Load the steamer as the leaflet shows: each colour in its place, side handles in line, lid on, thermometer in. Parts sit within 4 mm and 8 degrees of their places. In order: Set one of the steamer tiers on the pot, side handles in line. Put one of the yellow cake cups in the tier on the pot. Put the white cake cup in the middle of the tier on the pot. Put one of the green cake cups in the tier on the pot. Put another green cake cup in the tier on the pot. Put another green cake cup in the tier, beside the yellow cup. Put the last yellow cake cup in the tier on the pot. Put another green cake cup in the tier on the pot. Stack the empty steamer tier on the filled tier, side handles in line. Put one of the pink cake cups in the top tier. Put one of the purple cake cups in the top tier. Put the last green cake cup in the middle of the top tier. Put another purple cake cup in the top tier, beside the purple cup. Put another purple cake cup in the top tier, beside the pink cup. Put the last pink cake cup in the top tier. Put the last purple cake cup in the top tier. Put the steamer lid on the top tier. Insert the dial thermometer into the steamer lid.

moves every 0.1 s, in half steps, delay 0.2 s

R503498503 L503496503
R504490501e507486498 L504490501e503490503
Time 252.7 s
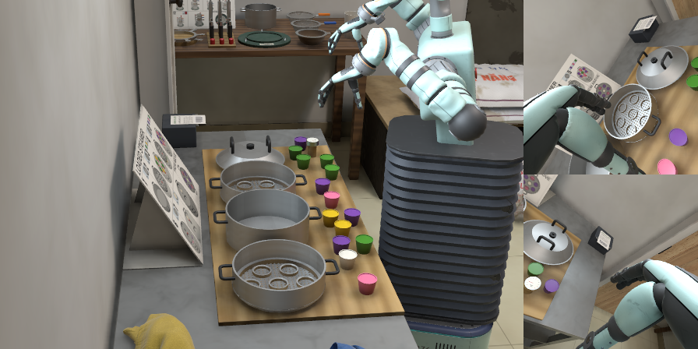C526 R572668806500600500402500522081t513490603i518589604m503590605e594615875 L558675712500600500598500478081t513510603i518411604m503410605e631669669

R504476501e524460496 L504476501e511472499
R507460501500500503500e535440495 L507460501500500503500e514450499
R509448502e536434494 L507448501e511442499
R506444502e532436495 L506444502e504440498
R502450501e527442496 L503448503e503442497
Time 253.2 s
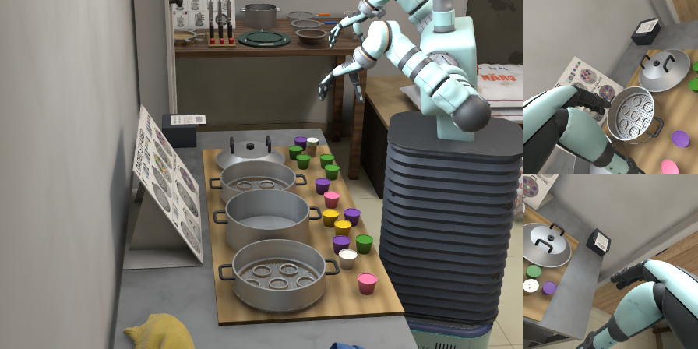C526 R572660805499600500402499522081t513490603i518589604m503590605e601604874 L559667712499600500598501478081t513510603i518411604m503410605e633660669

R499458502e519450495 L500456503e503448497
R497460503e519452495 L499460502e503452497
R499464504e518452494 L499462502e501454498
R500474503498500499500e511456493 L500472503498500499500e503460497
R502488501e505474494 Le501478498
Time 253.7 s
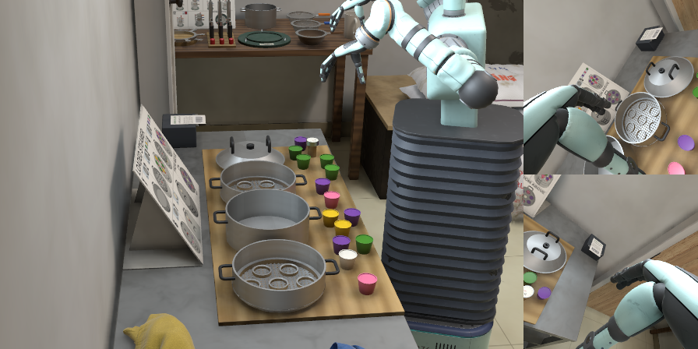C526 R572648806500600500402499522081t513490603i518589604m503590605e607589873 L558656712499600500598501478081t513510603i518411604m503410605e634645668

L502498504500500500500
hold
L499494502
hold
hold
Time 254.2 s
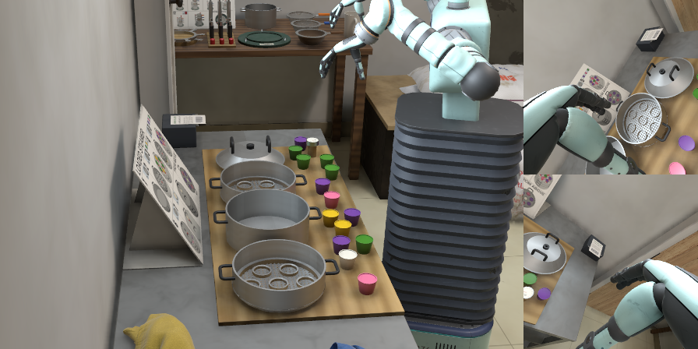C526 R571648806500600500402500522081t513490603i518589604m503590605e608586873 L558655712500600500598500478081t513510603i518411604m503410605e634642668

B500504502
B501511504
L503498497 B501520507
R498498493 B501528510
B502535513
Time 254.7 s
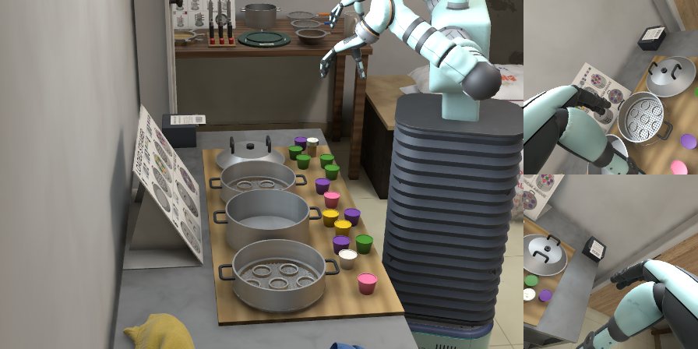C526 R571647802500600499402500521081t513490603i518589604m503590605e606586867 L558654708500600499598500479081t513510603i518411604m503410605e635642663

B502542515
B502548517
B503553520
B503557521
B502562522
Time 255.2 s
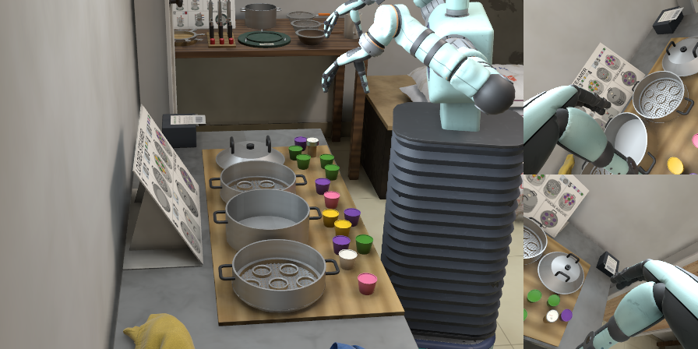C526 R564647772500600500401500515081t513490603i518589604m503590605e596586841 L558654678500600500599500485081t513510603i518411604m503410605e637642639

B502565524
B503566524
B503567524
B503567524
B503566524
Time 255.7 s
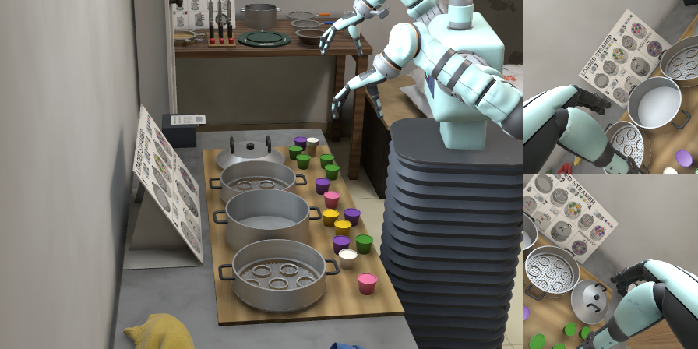C526 R559647728500600500400500506081t513490603i518589604m503590605e584586801 L561655634500600500600500494081t513510603i518411604m503410605e643643603

B502563524
B502559522
B503556520
B502551518
B502545516
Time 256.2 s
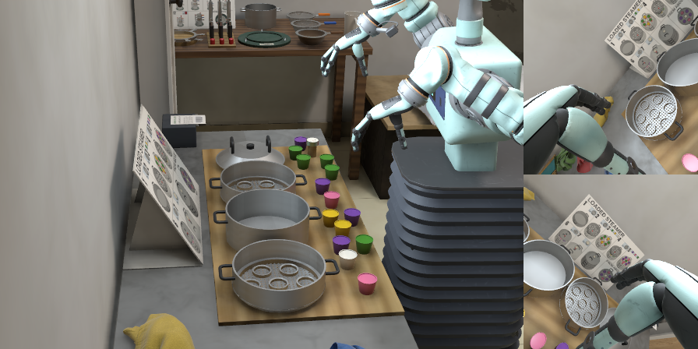C526 R557647687500600500400500497081t513490603i518589604m503590605e576586762 L567655593500600500600500503081t513510603i518411604m503410605e652642569

B502538514
B502531512
B501523509
B501516506
B500508503
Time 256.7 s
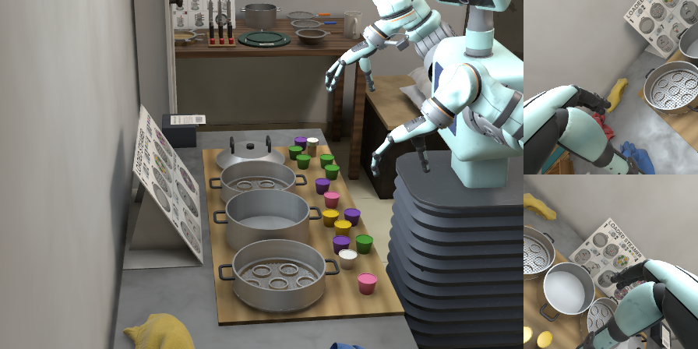C526 R558647663500600500400500492081t513490603i518589604m503590605e573586739 L573655570500600500600500508081t513510603i518411604m503410605e658642550

hold
hold
hold
hold
hold
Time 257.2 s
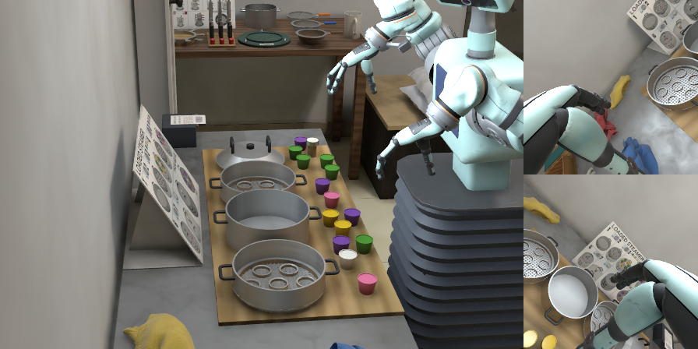C526 R558647662500600500400500492081t513490603i518589604m503590605e573586737 L574654569500600500600500508081t513510603i518411604m503410605e659642548

hold
R504500501498500496500
R509508502495500488500
R516516500489500478500e480518512
R522522495483500468500e473526517
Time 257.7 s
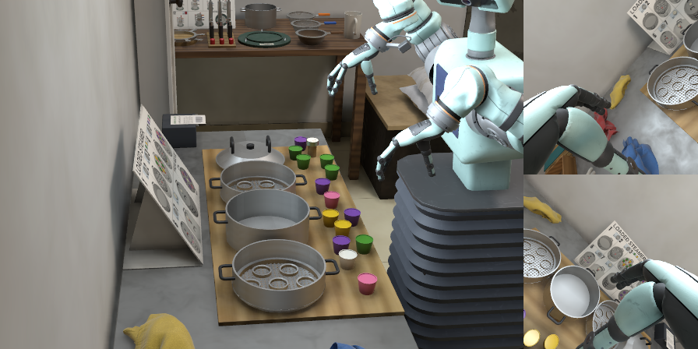C526 R559648661504600498400504492081t513490603i518589604m503590605e572587737 L574655568500600500600500508081t513510603i518411604m503410605e660642548

R529526490479500457500e465538523
R537524486472502446500e459552531
R542516483465506435500e454564540
R541504482459510427500e453574547
R536486481452516419500e454586556
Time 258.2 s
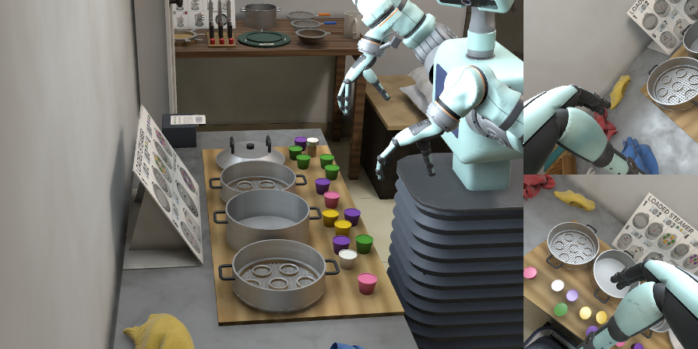C526 R567654657540589479408539488081t513490603i518589604m503590605e565595742 L573655568500600500600500508081t513510603i518411604m503410605e659642549

R524466481446526411500e460596561
R500448484441536405500e468608570
R465434495440546399500e479620576
R424426510438556392500e493624577
R379428530438566387500e509624583
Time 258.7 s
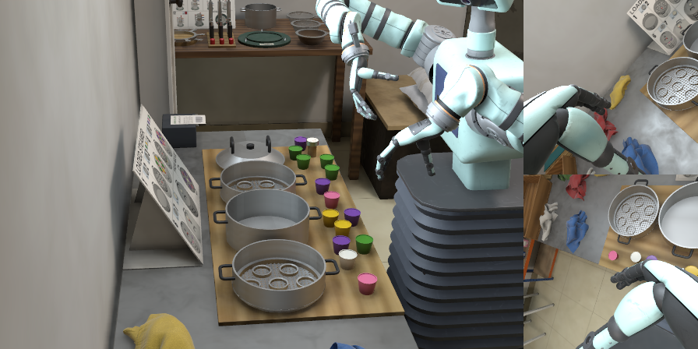C526 R571642649572506431464588469081t513490603i518589604m503590605e553624762 L573654568500600500600500508081t513510603i518411604m503410605e660642549

R336442557439576382500e523622579
R303472589441584379500e536620573
R285520626448588377500e549614569
R288578663454590374500e562606566
R317636691461592375500e572596564
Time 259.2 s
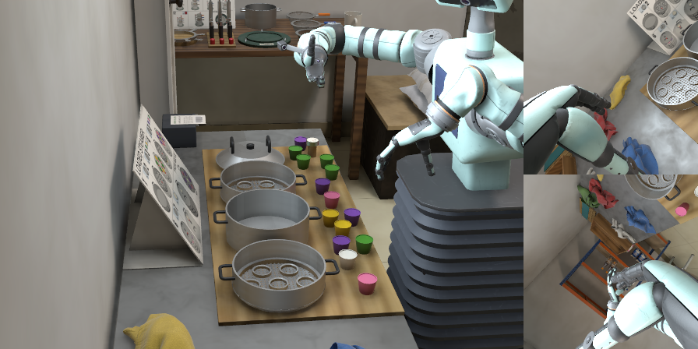C526 R522630669471432433516566426081t513490603i518589604m503590605e561655782 L573654568500600500600500508081t513510603i518411604m503410605e660643549

R361680707468588375500e578586556
R414690696468580378500e574574543
R459666660463568387500e557564521
R489634618456556393500e540560502
R512606580449544401500e529558490
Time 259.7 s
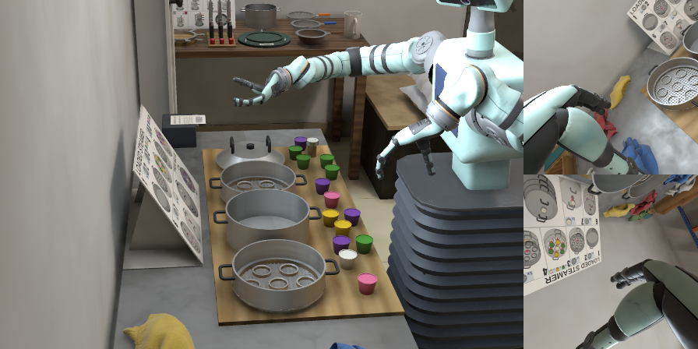C526 R488672718400497498502525403081t513490603i518589604m503590605e577672794 L574654568500600500600500508081t513510603i518411604m503410605e660643549

R531590554449534411500e524554486
R544576538451526418500e523550485
R552560528454520423500e521544487
R557544521457514433500e523536488
R557532516460508441500e522532489
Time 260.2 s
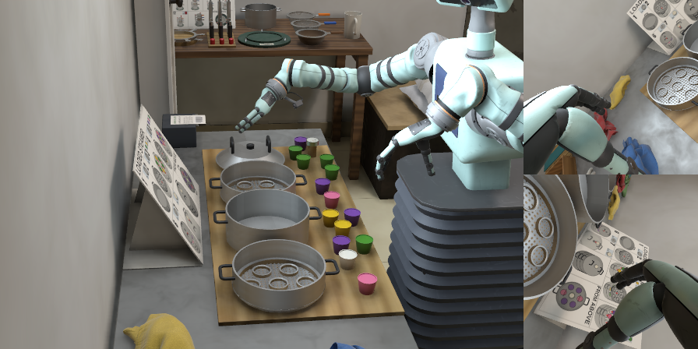C526 R498703736441581506472486405081t513490603i518589604m503590605e588689793 L573654568500600500600500508081t513510603i518411604m503410605e660643549

R552520512465504451500e519528490
R545512508471502460500e518524491
R539506506474500468500e515518491
R531502507481498476500e512514495
R520498504487498484500e507508495
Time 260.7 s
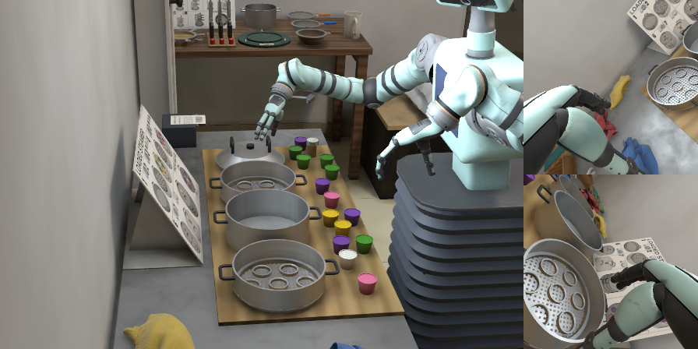C526 R512709738479595479459472413081t513490603i518589604m503590605e594696790 L573654568500600500600500508081t513510603i518411604m503410605e660642549

R512498502492500491500e503504497
hold
hold
R502498501
hold
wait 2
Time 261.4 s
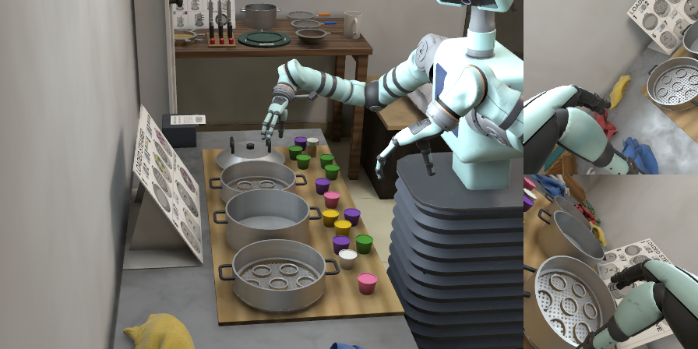C526 R515710738486595472458469415081t513490603i518589604m503590605e595697790 L573654568500600500600500508081t513510603i518411604m503410605e660642549

R503496503
R504494501
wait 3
L503498500
L499502494503498503500
L497510485507494504500e504526498
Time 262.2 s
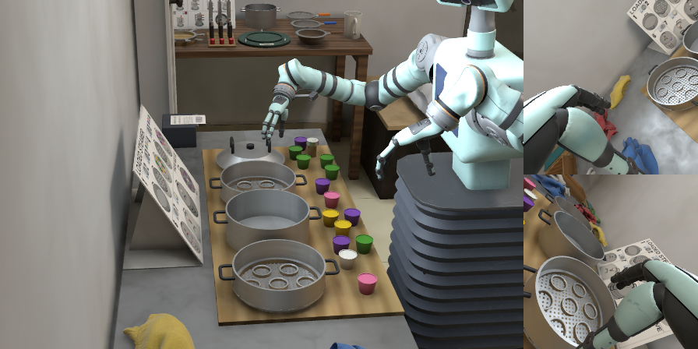C526 R515709738486595472458469415081t513490603i518589604m503590605e595697790 L574654568500600500600500508081t513510603i518411604m503410605e660642549

L495522475511490506500e501544498
L488536467516488508500e503556500
L482550465521488509500e497572503
L472566471525488510500e488588505
L456582482528490510500e474602510
